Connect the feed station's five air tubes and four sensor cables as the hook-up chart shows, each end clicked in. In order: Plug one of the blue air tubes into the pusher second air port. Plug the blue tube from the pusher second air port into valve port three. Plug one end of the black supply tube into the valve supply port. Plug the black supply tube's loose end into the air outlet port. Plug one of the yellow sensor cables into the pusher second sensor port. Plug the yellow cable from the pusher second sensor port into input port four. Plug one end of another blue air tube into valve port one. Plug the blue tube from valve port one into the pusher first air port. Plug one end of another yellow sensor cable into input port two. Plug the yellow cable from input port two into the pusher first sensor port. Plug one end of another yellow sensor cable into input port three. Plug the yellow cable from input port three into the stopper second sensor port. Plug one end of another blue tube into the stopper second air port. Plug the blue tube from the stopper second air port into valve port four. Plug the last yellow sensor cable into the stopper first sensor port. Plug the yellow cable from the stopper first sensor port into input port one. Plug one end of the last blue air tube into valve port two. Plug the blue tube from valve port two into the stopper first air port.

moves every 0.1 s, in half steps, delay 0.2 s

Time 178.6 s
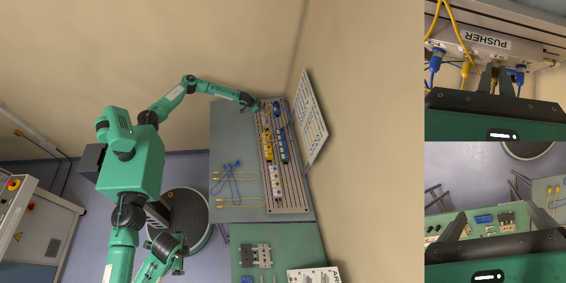C556 R443736270500600500500500600110e390719204 L559809512571570506492501600013e432737516

L486486497501498502500
L475472497
L462454496499500503500
L450440495500500506500
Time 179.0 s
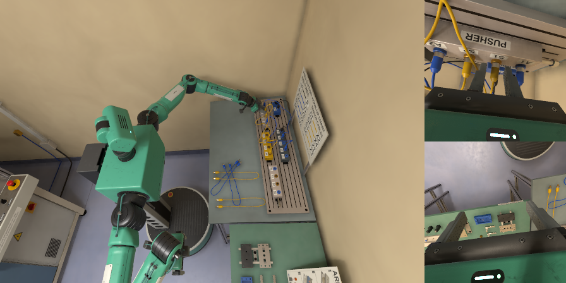C556 R443736270500600500500500600110e390719204 L557808512571570507491500600031e431736516

L440428490498500512500
L432422483498500516500
L430428462497502523500
L433444437497502529500e488470507
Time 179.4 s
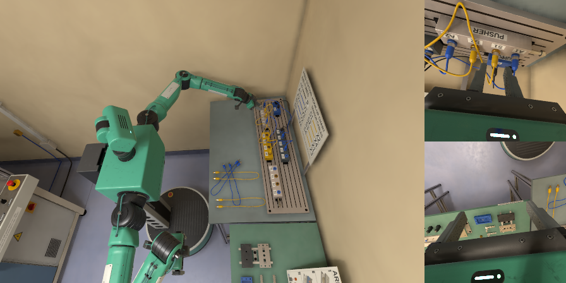C556 R443736270500600500500500600110e390719204 L546794510567574506491500600031e419729523

L440466412498502531500
L447486398498502531500
L451498392498502531500
L453502392498502531500
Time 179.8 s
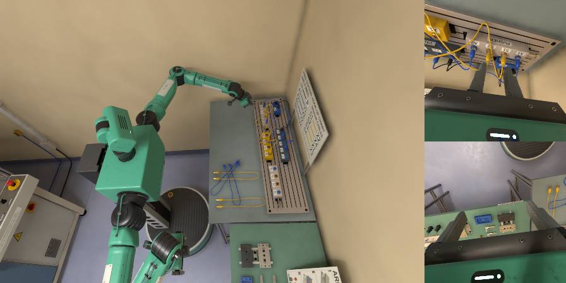C556 R443736270500600500500500600110e391719204 L534784499553584505492500600031e417725524

L452504390497504529500
L452504390497504529500e558494474
L452502390497502529500e565492469
L452502390497502529500e566492466
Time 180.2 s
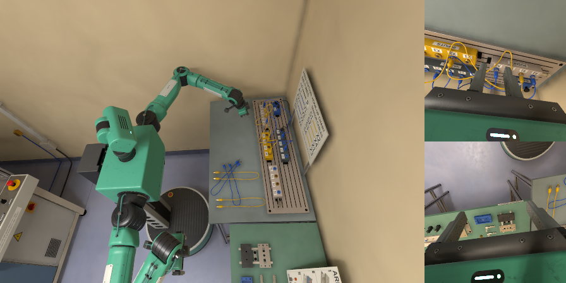C556 R443736270500600500500500600110e391719204 L524785476534594502494500600031e425724521

L453504392499502529500
L454502394500502530500
L453502392498502531500
L454502394497502529500
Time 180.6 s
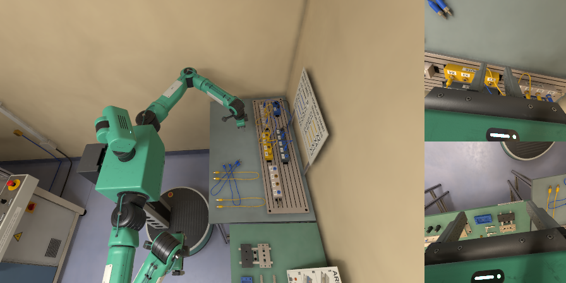C556 R443736270500600500500500600110e390719204 L514785453514599501495500600031e437723514

L452504394499502529500e570500443
L452504394499502529500
L455508395499502529500
L455516397498502527500
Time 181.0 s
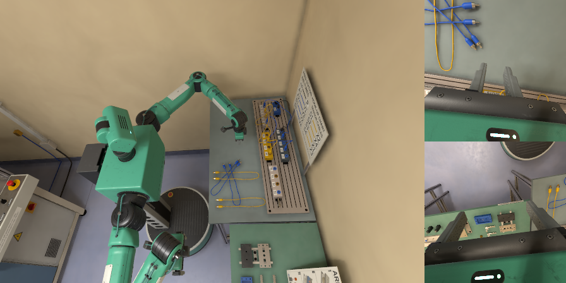C556 R443736270500600500500500600110e390719204 L505786430492600500497500600031e452724503

L455522397498502527500
L454528400498502527500e556528421
L457530401498502527500e551532418
L457532401498502527500e547536414
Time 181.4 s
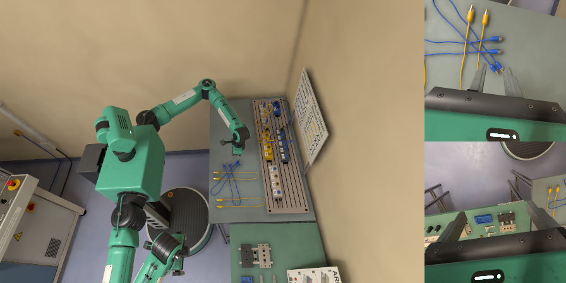C556 R443736270500600500500500600110e390719204 L494790405469595500498500600031e468729484

L455532402498502527500
L455532402500502526500
L457532401500502526500
L458532403499502524500
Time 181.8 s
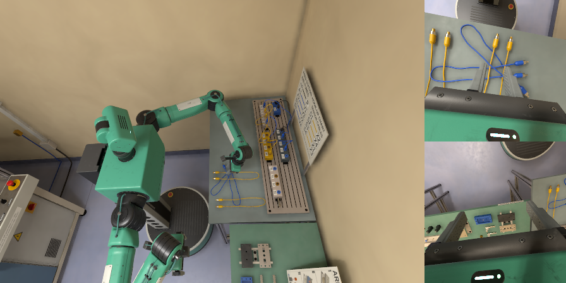C556 R443736270500600500500500600110e390719204 L485797383451587500500500600031e477738466

L458536409499500524500e516546407
L461540417498500522500e509544412
L471544436498502516500
L480548456498502512500
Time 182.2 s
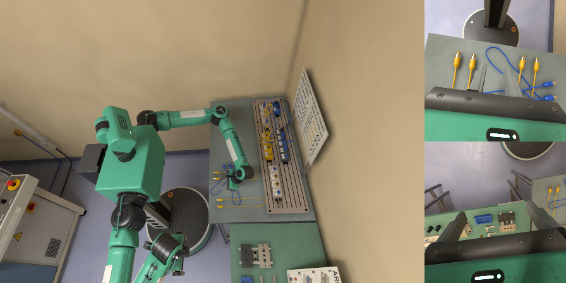C556 R443736270500600500500500600110e390719204 L477804365437578501501499600031e480745450

L486542477
L491532489499500503500
L497516497
hold
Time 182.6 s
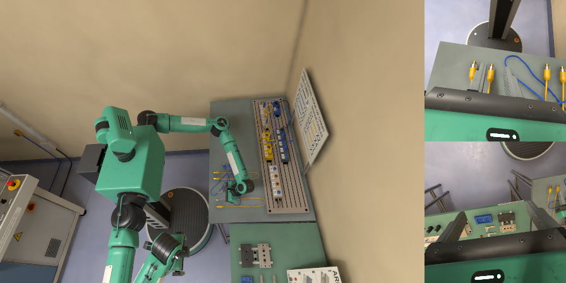C556 R443736270500600500500500600110e390718204 L473815354430571502502500600031e479755438

hold
L499510503500498500500
L499520503500496500500
L499526503
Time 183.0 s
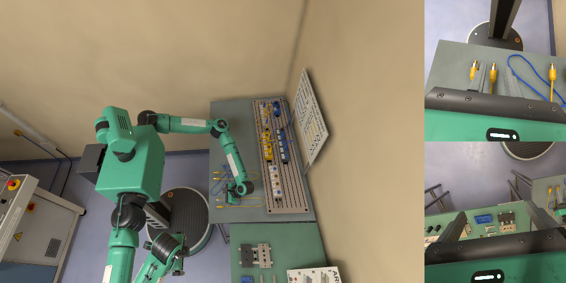C556 R443736270500600500500500600110e390718204 L473816354429571501502500600031e479755437

L499524503
L498522501
L498518501
L499510503
